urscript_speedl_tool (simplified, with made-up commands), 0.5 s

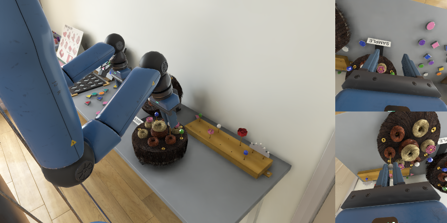R 2 443 621, 20 96 17, -64 0 77, 15. L -197 473 888, 5 100 4, -64 0 77, 63. Camera 620, -1 54 84, 100 2 0

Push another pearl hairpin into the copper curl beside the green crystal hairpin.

right: speedl(in_tool([0.019, -0.002, 0.076, 0.00, 0.00, 0.00]), a=5)
right: rq_move(229)
left: speedl(in_tool([0.000, 0.000, 0.000, 0.00, 0.00, 0.00]), a=5)
left: rq_move(83)
